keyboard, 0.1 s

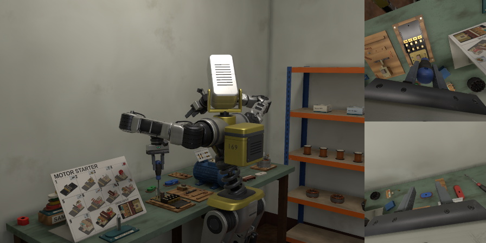R 47 293 2268, -59 62 52, 66 0 75, 50. L -126 523 1959, 4 99 -9, -94 1 -33, 32. Base. Camera 717, 0 14 99, 100 0 0

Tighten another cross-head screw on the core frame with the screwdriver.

L> r8 q1 x9
